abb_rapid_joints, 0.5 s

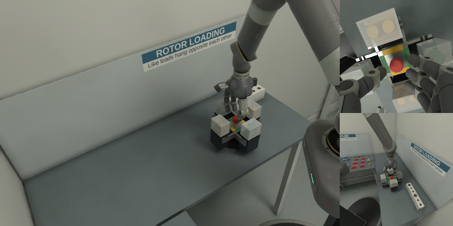R joints 27 33 -26 123 19 35 -12, 347 -336 170, 0 0 -100, 34 -94 0, 37, tips 0 -31 176, 30 29 178, 0 29 178, -30 29 178. Torso joints 857. Base. Camera 412 621 980, 17 -74 -65, -98 -17 -6
MoveAbsJ [26.7,32.8,-25.9,122.8,18.8,34.9,-12.0], vmax, fine, tool0;
g_MoveTo 37.2;
Set_thumb [0.0,-31.5,176.0];
Set_index [30.3,29.3,177.7];
Set_middle [0.0,29.1,178.1];
Set_ring [-30.3,28.7,177.9];
Set_torso [857.4];
Set_base [0.0,0.0,0.0];

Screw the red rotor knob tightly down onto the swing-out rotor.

MoveAbsJ [41.3,30.5,-9.3,122.7,2.0,32.0,-58.9], vmax, fine, tool0;
g_MoveTo 37.0;
Set_thumb [0.0,-31.8,176.1];
Set_index [30.3,28.8,177.7];
Set_middle [0.0,29.3,178.1];
Set_ring [-30.3,28.2,178.0];
